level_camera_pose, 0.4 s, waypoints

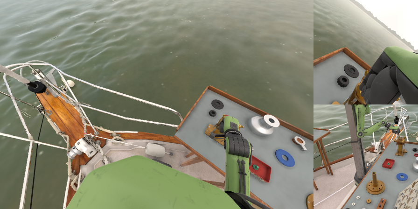R 372 567 236, 17 94 29, 46 -34 82, 0, tips 22 44 80, 18 48 124, 6 44 74, -10 40 66. Base. Camera 772, 0 83 55, 100 0 0
R593642309517594529546466582000t500500500i500500500m500500500r500500500 B500500500

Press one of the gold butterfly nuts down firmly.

R593647312517594530546466582000t501501501i499499500m500500501r500500501
